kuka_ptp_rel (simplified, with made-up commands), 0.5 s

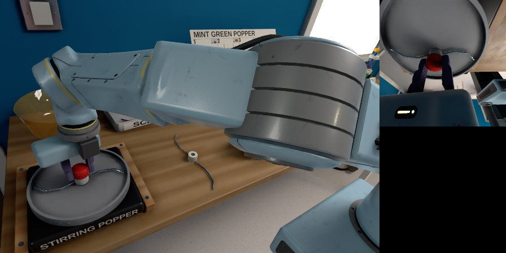R joints -77 67 -58 68 30 86 166, 457 512 79, 0 0 -100, 18 -98 0, 30. Torso joints 498. Camera 75 541 440, 67 -48 -57, -51 -85 11

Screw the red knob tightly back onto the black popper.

PTP_REL {A1 -0.09, A2 -0.30, A3 -0.08, A4 0.24, A5 -0.12, A6 -0.13, A7 -0.19}
GRIP(41.7)
